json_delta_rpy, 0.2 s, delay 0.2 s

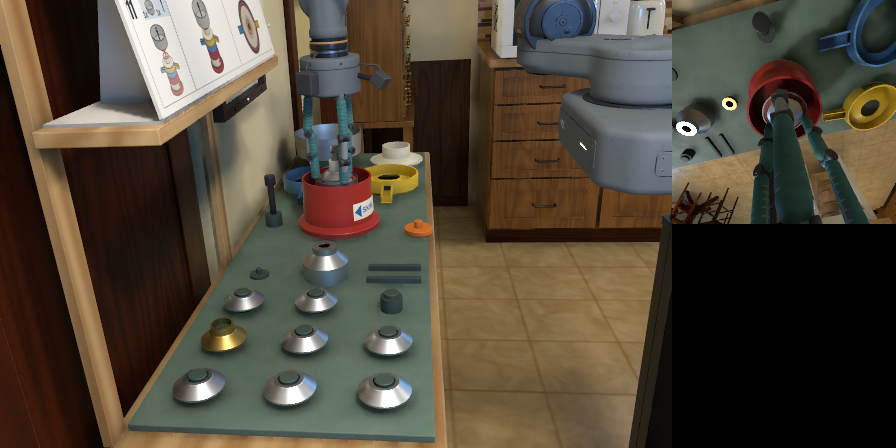R 523 -101 112, 1 0 -100, 49 -87 0, 56. Camera 374 932 434, 14 -92 -38, -99 -12 -6

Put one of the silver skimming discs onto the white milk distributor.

{"arm": {"grip": 0.55}}
